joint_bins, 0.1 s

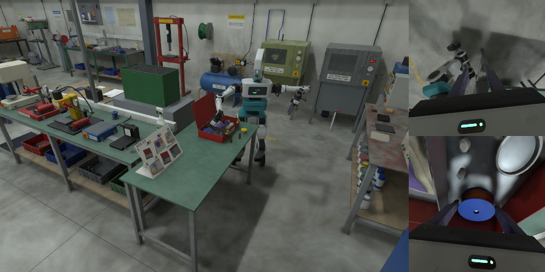R joints 84 38 -91 41 -116 93 112, 565 -541 35, -14 -45 -88, 95 -32 0, 108. L joints 95 86 -82 120 -67 94 -63, 329 322 150, -5 -29 -95, 99 -17 0, 50. Torso joints 323. Base. Camera 2701 -496 1219, -87 -3 -50, -3 100 0

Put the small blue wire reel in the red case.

129 129 128 130 128 129 128 226 128 128 128 128 128 128 128 99 128 128 128 128
